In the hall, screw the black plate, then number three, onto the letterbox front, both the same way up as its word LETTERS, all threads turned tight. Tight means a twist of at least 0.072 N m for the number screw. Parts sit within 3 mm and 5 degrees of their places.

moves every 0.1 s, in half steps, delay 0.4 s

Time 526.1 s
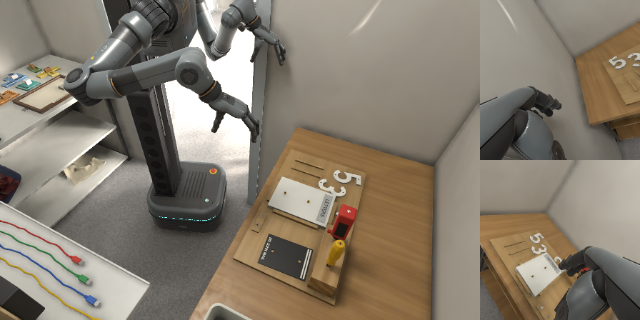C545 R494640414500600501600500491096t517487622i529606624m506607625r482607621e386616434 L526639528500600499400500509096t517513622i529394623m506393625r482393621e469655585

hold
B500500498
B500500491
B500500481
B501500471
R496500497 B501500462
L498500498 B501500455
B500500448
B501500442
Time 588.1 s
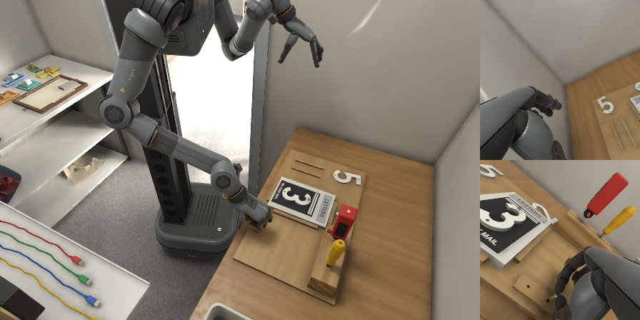C545 R513710381504600499590496457000t517534608i524553609m506544568r487541561e413624417 L548614476500600499401500512096t517513622i529394623m506393625r482393621e493630535

R564496576501500508500
R565500578501500506500
R565500578501500506500
R562500576501500506500
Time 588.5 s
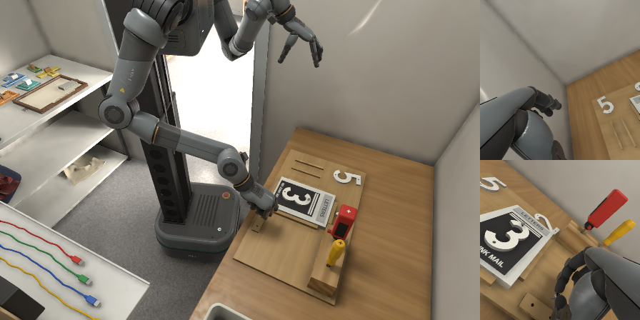C545 R521702390501600499590498457000t517534608i524553609m506544568r487541561e415626419 L547614476500600499401500512096t517513622i529394623m506393625r482393621e493630535

R555502569501500506500e555520522
R536512547501500504500
R520520524
R507516507
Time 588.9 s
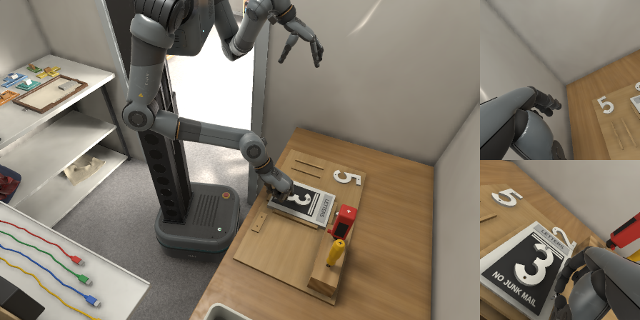C545 R533702405497600500590503457000t517534608i524553609m506544568r487541561e425631424 L548614476500600499401500512096t517513622i529394623m506393625r482393621e493630535

hold
hold
hold
R498502500
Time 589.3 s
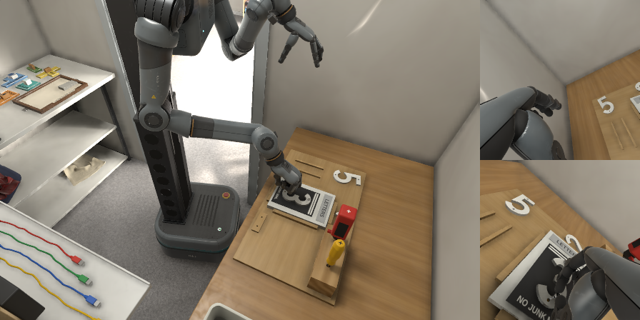C545 R540705414494600500590505457000t517534608i524553609m506544568r487541561e434635428 L548615477500600499401500512096t517513622i529394623m506393625r482393621e492630535

R496504499
hold
hold
hold
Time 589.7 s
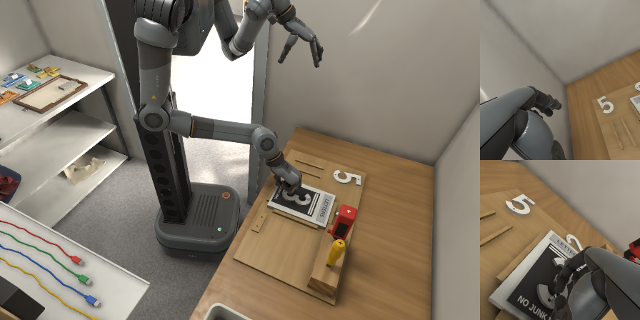C545 R540705414495600500590505457000t517534608i524553609m506544568r487541561e434635428 L548614476500600499401500512096t517513622i529394623m506393625r482393621e492630535

R502502502
R502504502
R502504500
R502504498
hold
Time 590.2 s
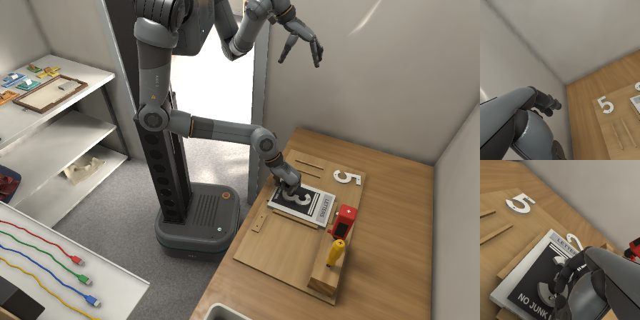C545 R540706414494600500590505457000t517534608i524553609m506544568r487541561e434635428 L548614476500600499401500512096t517513622i529394623m506393625r482393621e492630535

R500504500
R500504500
R500504500
hold
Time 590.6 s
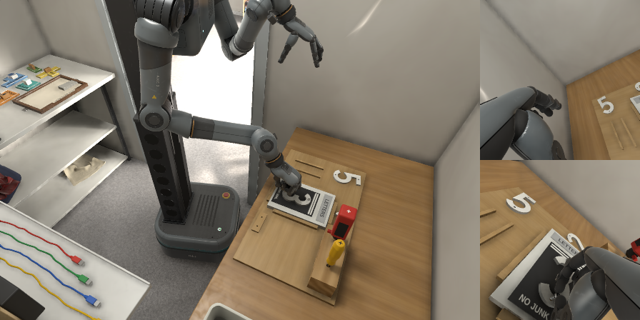C545 R540707414495600500590505457000t517534608i524553609m506544568r487541561e434635428 L548614476500600499401500512096t517513622i529394623m506393625r482393621e492630535

hold
hold
R500506502e501500492
R500510502e502498486
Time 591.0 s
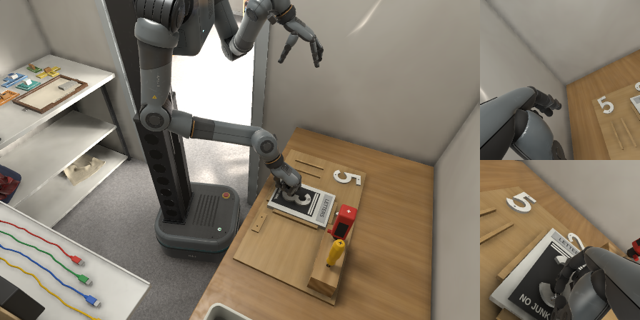C545 R540708414495600500590505457000t517534608i524553609m506544568r487541561e434635428 L548614476500600499401500512096t517513622i529394623m506393625r482393621e492630535

hold
R500502500
hold
hold
hold
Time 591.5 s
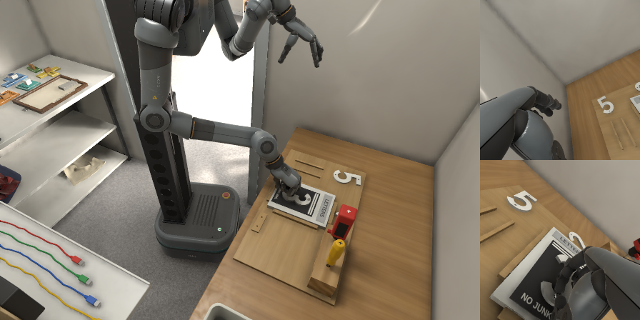C545 R540709414494600500590505457000t517534608i524553609m506544568r487541561e435635427 L548614477500600499401500512096t517513622i529394623m506393625r482393621e493630535

Rt500501500i500499500
Rt500499500i500501500
Rt500498500i500502500
Rt500497500i500503500
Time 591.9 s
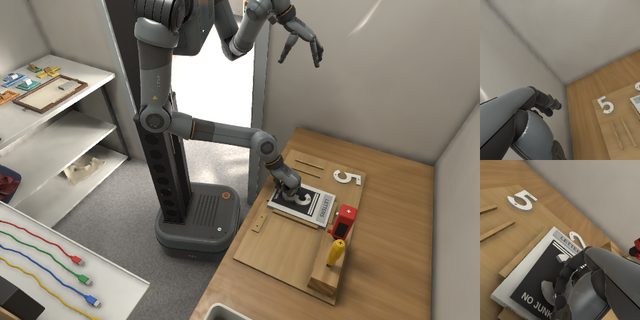C545 R540709414494600500590505457000t517534608i524553609m506544568r487541561e435634427 L548614476500600499401500512096t517513622i529394623m506393625r482393621e492630535

Rt500495500i501507500m500500502r500500501
Rt500491500i501512500m500500504r500499503
Rt500490500i501513500m500500505r500499504
Rt501494500m500500504r500499504
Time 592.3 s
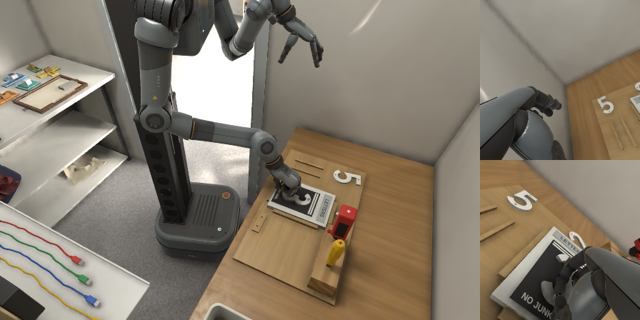C545 R540709414494600500590505457000t517533608i525554609m506544568r487541561e435634427 L548614476500600499401500512096t517513622i529394623m506393625r482393621e492630535

Rt500499500m500500503r500500503
R500496500t500501500
R500478498
R503456496
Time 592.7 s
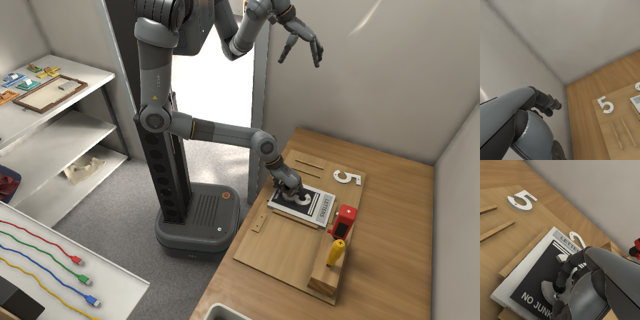C545 R540709414494600500590505457015t517523608i526567609m506544572r487540564e435634427 L548614476500600499401500512096t517513622i529394623m506393625r482393621e492630535

R509438483
R516428468
R527422452500500498500
R535420439
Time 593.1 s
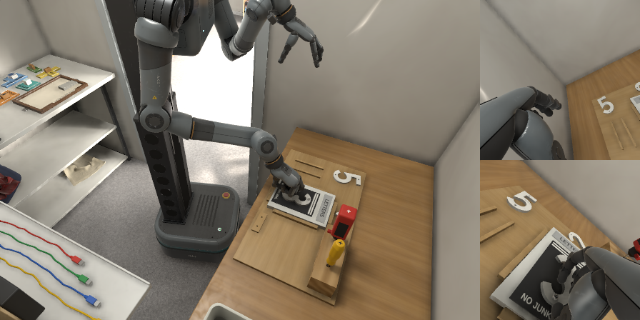C545 R540706414495600500590505457016t517524608i526569609m506543575r487540566e434634426 L548614476500600499401500512096t517513622i529394623m506393625r482393621e492630535

R540420434502500498500
R538420434
R536418433500502498500
R538418436
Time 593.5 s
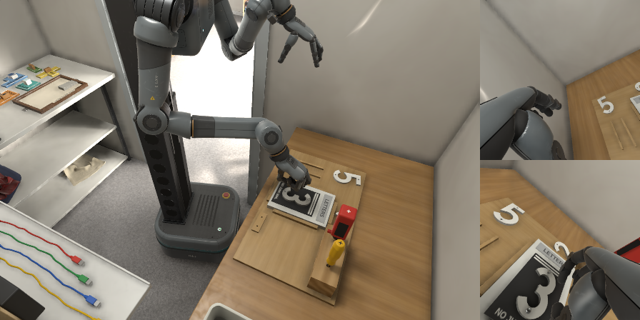C545 R543692407495600500590504457016t517524608i526569609m506543575r487540566e435633421 L547614477500600499401500512096t517513622i529394623m506393625r482393621e492630535

R538418436500500498500e541482450
R538422432501500496500
R541434426
R542450422
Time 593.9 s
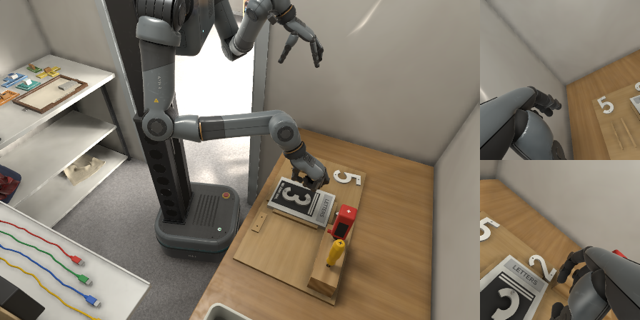C545 R553673391497600501590503456016t517524608i526569609m506543575r487540566e444631410 L548614476500600499401500512096t517513622i529394623m506393625r482393621e492630535

R544470422
R544488424
R535498437
R524502455
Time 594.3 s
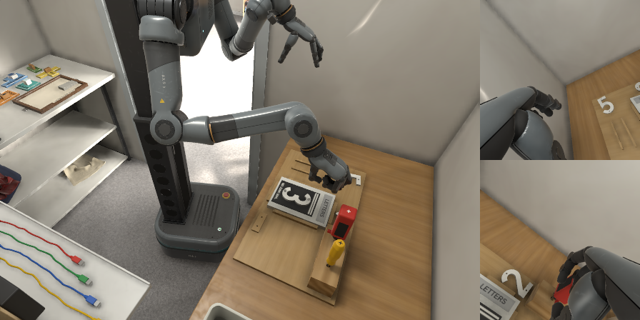C545 R560659378498600502590502456016t517524608i526569609m506544575r487540566e452627402 L548614476500600499401500512096t517513622i529394623m506393625r482393621e493630535

R510502477
hold
hold
hold
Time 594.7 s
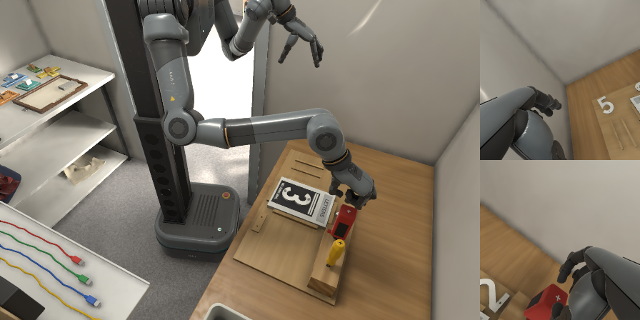C545 R569655362498600502590503456016t517524608i526569609m506544575r487540566e463622395 L548614476500600499401500512096t517513622i529394623m506393625r482393621e493630535

hold
hold
R502502500
R502500502
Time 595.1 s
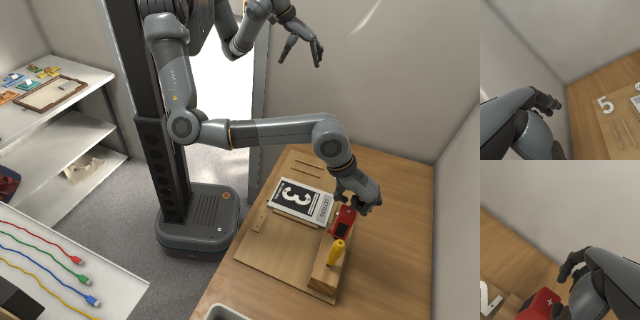C545 R570655359498600502590502456016t517524608i526569609m506544575r487540566e465621395 L547614477500600499401500512096t517513622i529394623m506393625r482393621e493630535

hold
hold
hold
Rt500499501i500501502m500500501
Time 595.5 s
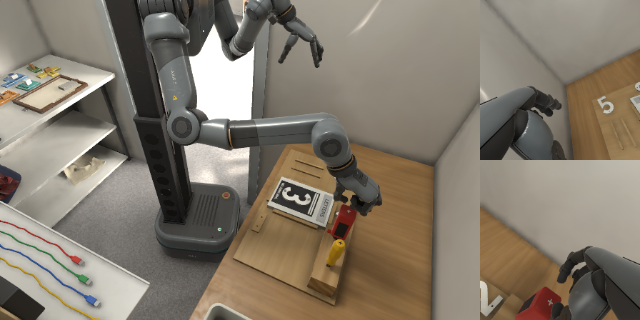C545 R571656359498600502590502456016t517524608i526569609m506544575r487540566e465621395 L548614476500600499401500512096t517513622i529394623m506393625r482393621e493630535

Rt500494508i501509510m500501512
Rt500481514i502522515m500511531
R500500500t500472513i502530511m500539545
Rt500471506i502523504m500560536
Rm500545518
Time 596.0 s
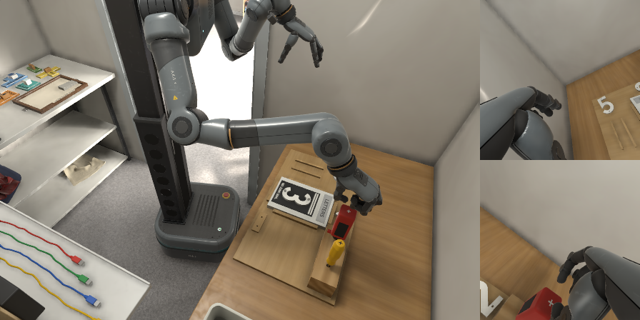C545 R571655359498600502590502456019t517522610i526572613m506543578r487540566e465621395 L548614476500600499401500512096t517513622i529394623m506393625r482393621e493630535

Ri501505499m500529502
Rt500497499i500504499m500511499
hold
hold
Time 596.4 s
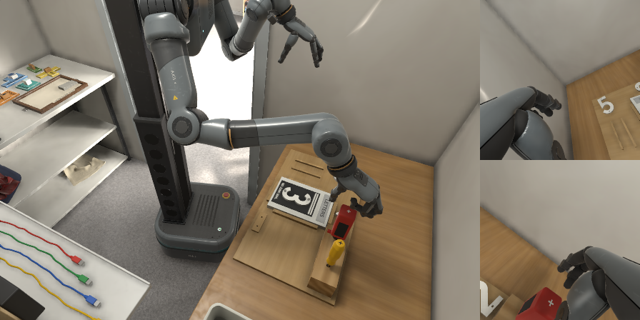C545 R571656359498600502590502456092t517490623i529602624m506596625r487540566e465621395 L548614476500600499401500512096t517513622i529394623m506393625r482393621e493630535

hold
hold
R500516502t500512502i499491501m500494500
R500534502500498498500t500517502i499485501m500489500
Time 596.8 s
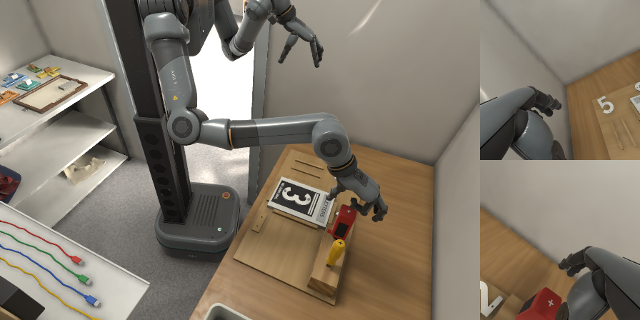C545 R571656359498600502590502456096t517487622i529606623m506606624r487540566e465621395 L548614476500600499401500512096t517513622i529394623m506393625r482393621e493630535

R498546502500496500500t500517501i499485500m500487500
R498550502t500512500i499488500m500487500
R498548502500498500500t500506500m500487500
R500544502t500506500m500499500
R500536500t500507500i500496500m500500501r500500498
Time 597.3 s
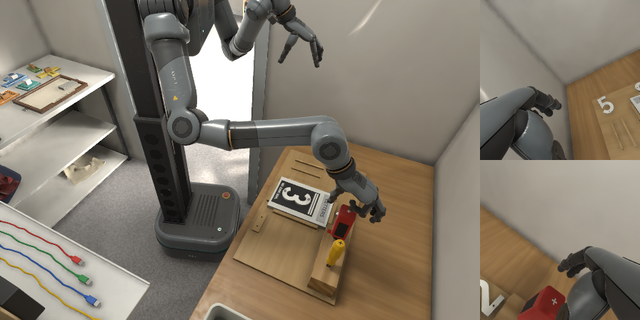C545 R571660359499600502590502457080t517500624i528594625m506599624r487540566e464622396 L548614476500600499401500512096t517513622i529394623m506393625r482393621e493630535

R500528500t500501500i500499500m500500501r500500501
R500516500t500503500i500498500m500495500r500500499
Rt500498500r500500501
Rt500498500
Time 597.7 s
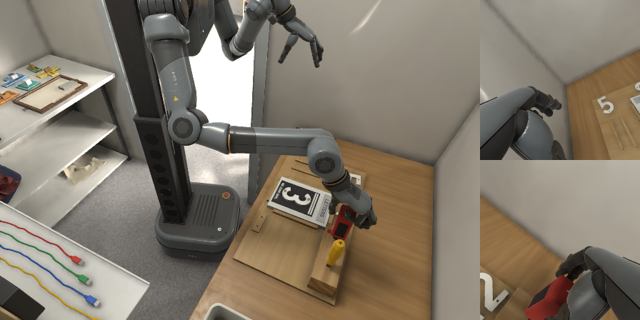C545 R571669360499600502591502458061t517509624i527586625m506587624r487540566e464623397 L548614476500600499401500512096t517513622i529394623m506393625r482393621e493630535

hold
Rm500499500
hold
hold
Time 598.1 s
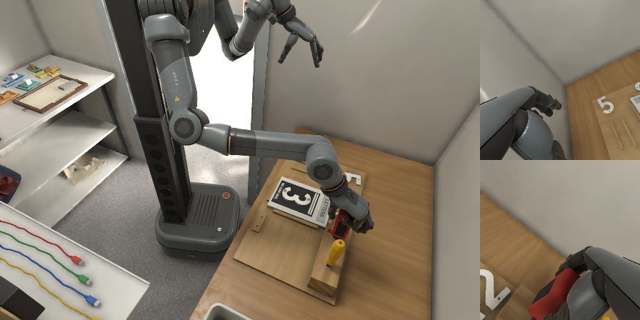C545 R571673360499600502591502458056t517512624i527583625m506585625r487540566e465623398 L548614476500600499401500512096t517513622i529394623m506393625r482393621e493630535

R498498500
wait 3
Rt500505500i500495500m500495500
hold
Rt500505500i500495500m500495500
Rt500504500i500495500m500495500
Rt500504500i500495500m500495500
Rt500504500i500495500m500495500
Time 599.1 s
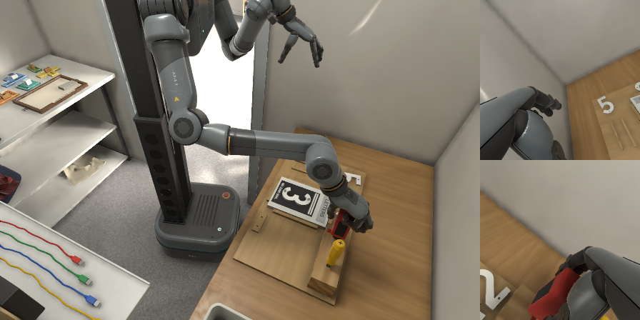C545 R570673360499600502591502458053t517512624i527581625m506581625r487540566e464623398 L548614476500600499401500512096t517513622i529394623m506393625r482393621e493630535

Rt500504500i500495500m500495500
Rt500499500i500500501m500495500
Rt500506499i500498499m500497499
Rt501518496i499492498m500493497r500500498
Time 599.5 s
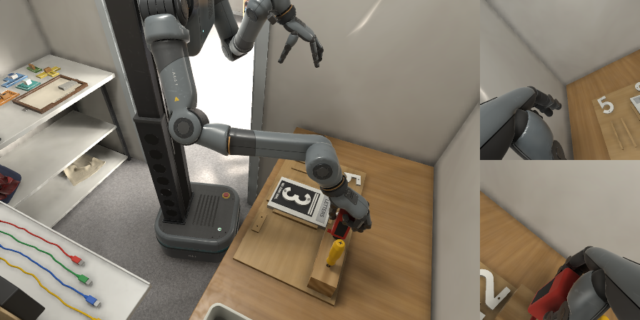C545 R570673360499600502591502458041t517517624i526575625m506575625r487540566e464623398 L548614476500600499401500512096t517513622i529394623m506393625r482393621e493630535

Rt503530492i499486496m500488495r500500497
Rt503531491i499485497m500486495
R500486500t503531491i499484496m500485495r500500497
R500464500r500500497
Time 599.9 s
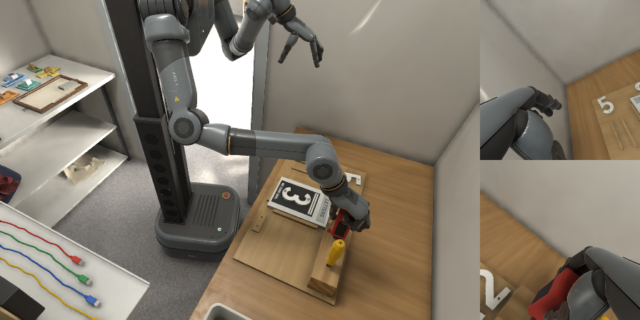C545 R570673360499600502591502458038t517518623i526573624m506572624r487540566e464623398 L548614476500600499401500512096t517513622i529394623m506393625r482393621e493630535

R502442500
R500428500r500500497
R499424504
R498428514
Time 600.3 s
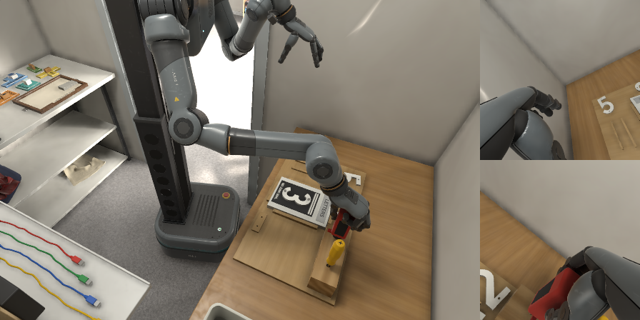C545 R571670360499600502591502458036t516520623i526572624m506572624r487540562e464623398 L548615476500600499401500512096t517513622i529394623m506393625r482393621e493630535

R491446537r500501498
R484476568
R480500590
R479508596t504531491r500501499
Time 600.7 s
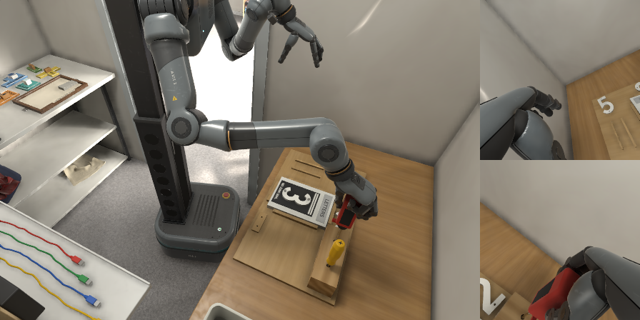C545 R570657360499600502591502458036t516520623i526572624m506572624r487540559e464621396 L548614476500600499401500512096t517513622i529394623m506393625r482393621e493630535

R479512596
R479518594500502502500
R480520592
R480520590502502502500e481516529
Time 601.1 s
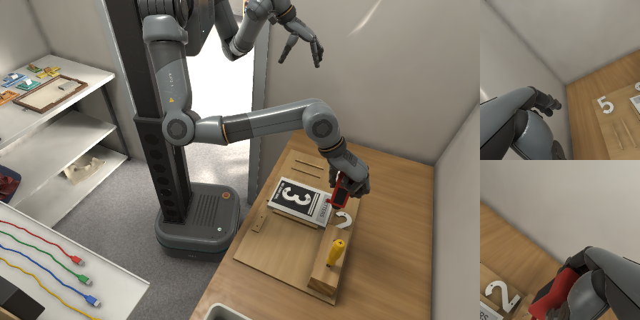C545 R567653375499600501591502458036t516520623i526572624m506572624r487541558e460624398 L548615476500600499401500512096t517513622i529394623m506393625r482393621e493630535

R483520576
R487522552
R492518531
hold
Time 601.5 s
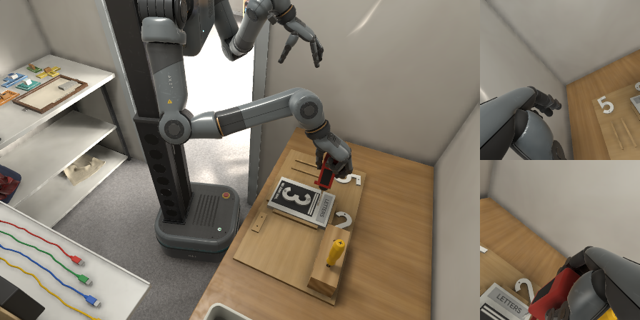C545 R562658398498600502590503457036t516520623i526572624m506572624r487542557e454630408 L548615476500600499401500512096t517513622i529394623m506393625r482393621e493630535

R500500502
R500498500
hold
R500500500502500500500
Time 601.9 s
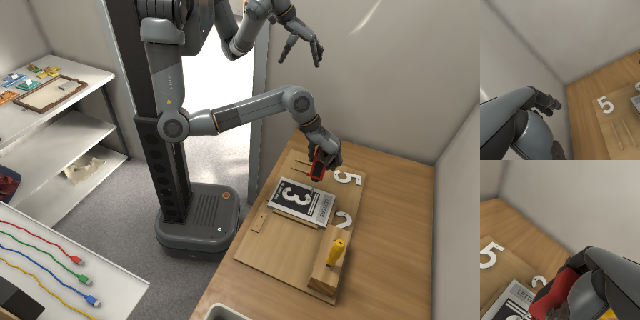C545 R560662405498600502590503457036t516520623i526572624m506572624r487542557e451632411 L548614476500600499401500512096t517513622i529394623m506393625r482393621e493630535

R498506498504500501500
R498510498
R498510498502500500500
R500506500
hold
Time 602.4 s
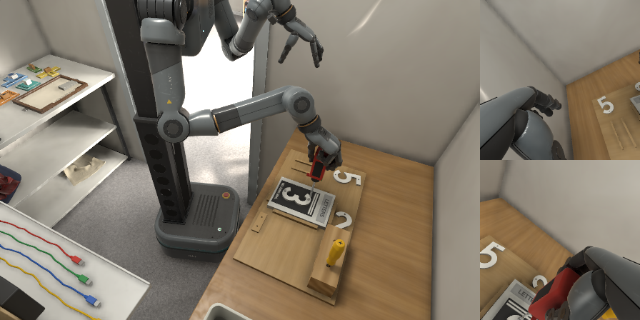C545 R561662405497600503590504457036t516520623i526572624m506572624r487542557e451632411 L548614476500600499401500512096t517513622i529394623m506393625r482393621e493630535

hold
hold
Rt505531491m500484495r500501499
hold
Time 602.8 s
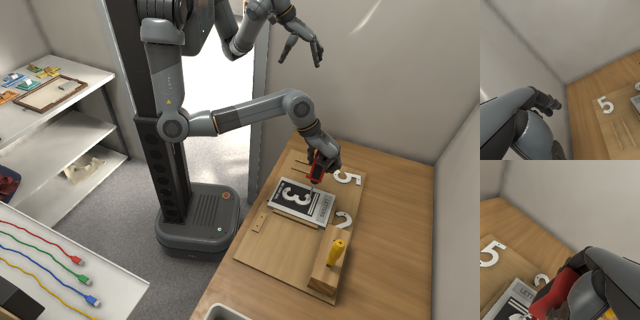C545 R560665405497600504590505457036t516520623i526572624m506572624r487542557e451632411 L548615476500600499401500512096t517513622i529394623m506393625r482393621e493630535

R498498500
R498498502
R498500502
R498504502
R498506500
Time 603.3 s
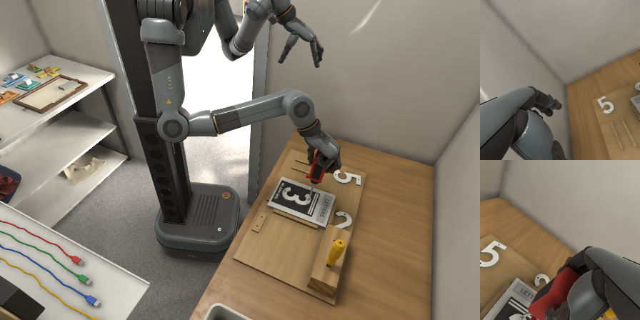C545 R561664405497600504590504457036t517520623i526573624m506572624r486543556e451632411 L548615476500600499401500512096t517513622i529394623m506393625r482393621e493630535

R500504500
hold
hold
hold
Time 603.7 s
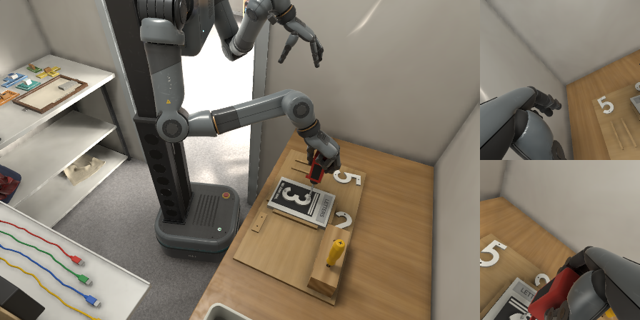C545 R560665405497600504590504457036t517520623i526573624m506572624r486543556e451632411 L548614476500600499401500512096t517513622i529394623m506393625r482393621e493630535

R500510500
R498516500
R498518502
R498522500
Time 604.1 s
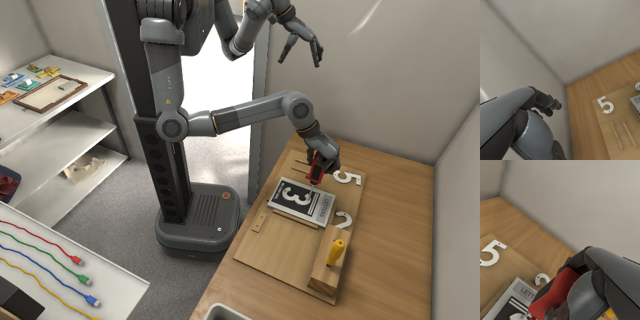C545 R560666405497600504590504457036t517520623i526572624m506572624r486543556e451632411 L548614476500600499401500512096t517513622i529394623m506393625r482393621e493630535

hold
R498522498
hold
Rt502531491m500485495
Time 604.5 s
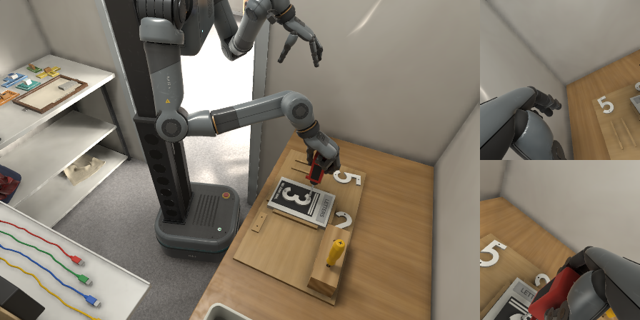C545 R560666405498600504590503457036t517520623i526572624m506572624r486543556e451632412 L547614477500600499401501512096t517513622i529394623m506393625r482393621e492630535

hold
hold
hold
hold
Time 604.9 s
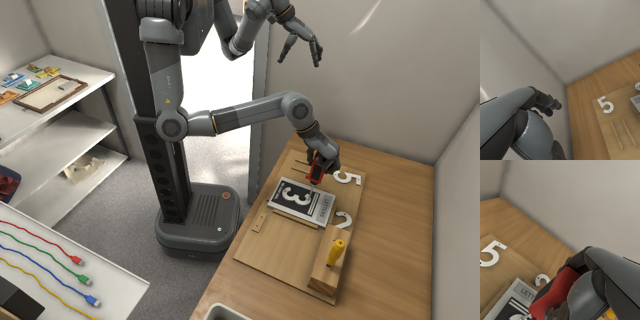C545 R560666405498600504590503457036t517520623i526572624m506572624r486543556e451632412 L547614477500600499401501512096t517513622i529394623m506393625r482393621e492630535

hold
R498520500t505531491
hold
R498520500
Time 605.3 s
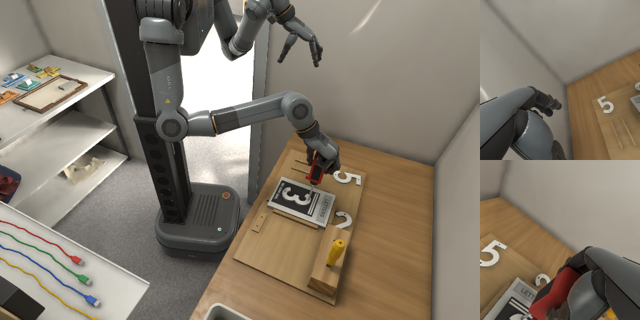C545 R560666405498600504590503457036t516520623i526572624m506572624r486543556e451632412 L547614477500600499401501512096t517513622i529394623m506393625r482393621e493630535

hold
hold
R498520498
hold
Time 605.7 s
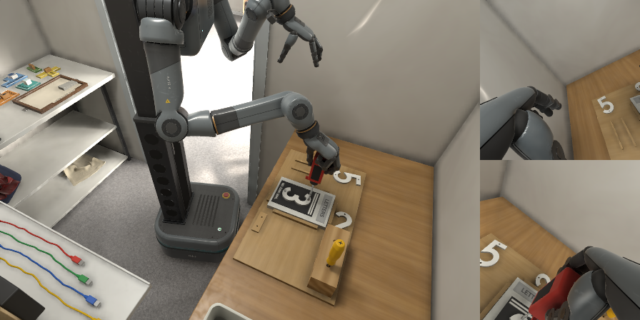C545 R560666405498600504590503457036t516520623i526572624m506572624r486543556e451632412 L547614477500600499401501512096t517513622i529394623m506393625r482393621e493630535

hold
hold
hold
hold
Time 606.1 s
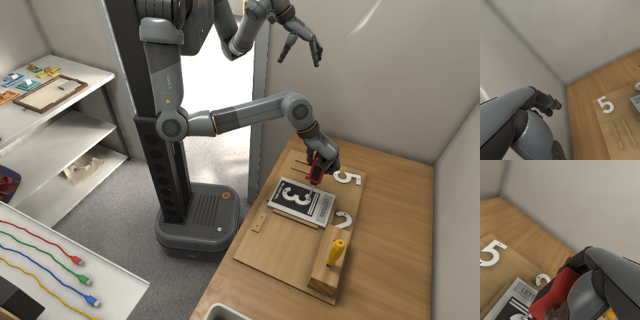C545 R560667405498600504590503457036t516520623i526572624m506572624r486543556e451632412 L547614477500600499401501512096t517513622i529394623m506393625r482393621e493630535

hold
R496518499
hold
R498518500
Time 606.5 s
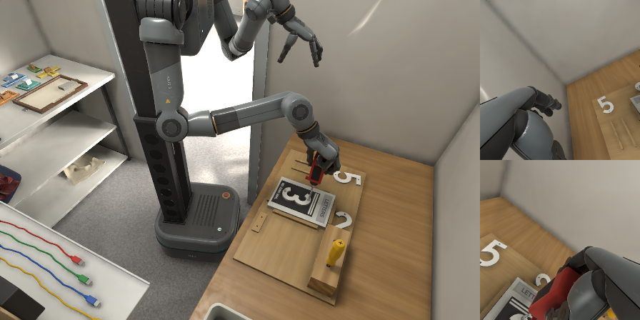C545 R561667405498600504590504457036t516520623i526572624m506572624r486543556e451632412 L547614477500600499401501512096t517513622i529394623m506393625r482393621e493630535

hold
hold
R498518498t506531491
hold
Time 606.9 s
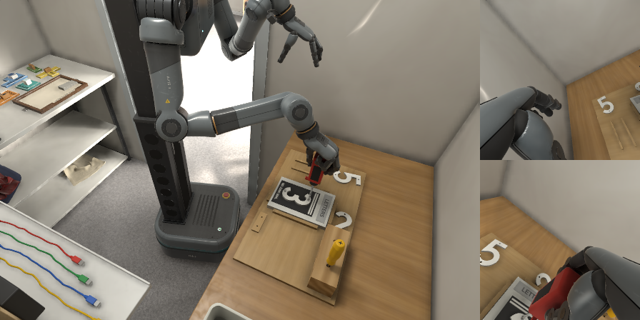C545 R560667405498600504590504457036t516520623i526572624m506572624r486543556e451632412 L547614477500600499401501512096t517513622i529394623m506393625r482393621e493630535

Rt510531491
hold
Rt513532491i499487497
R498518500
